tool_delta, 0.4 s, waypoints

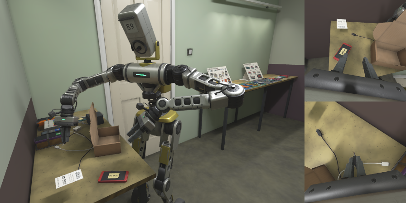R -473 430 776, -7 93 -35, -98 0 19, 9. L -112 368 673, -75 64 -17, -22 0 98, 46. Base. Camera 523, -1 29 96, 100 3 0

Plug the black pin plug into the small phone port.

R409552457480506547491 L500500500 B500500500
